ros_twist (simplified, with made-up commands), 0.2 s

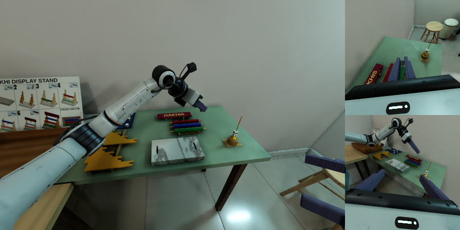R 359 -233 184, 51 80 -33, 84 -55 -4, 128. L 654 1 164, 55 -53 -65, -70 -72 0, 14. Base. Head 14 33. Camera 157 22 431, 81 20 -54, 24 -97 0

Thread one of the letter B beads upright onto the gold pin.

right_twist: {linear: {x: 0.000, y: 0.000, z: 0.000}, angular: {x: 0.00, y: 0.00, z: 0.00}}
right_gripper: {position: 0.128}
left_twist: {linear: {x: -0.041, y: -0.244, z: 0.052}, angular: {x: 0.03, y: 0.01, z: -0.61}}
left_gripper: {position: 0.008}
cmd_vel: {linear: {x: 0.000, y: 0.000}, angular: {z: 0.00}}
head: {pan: 0.00, tilt: 0.00}
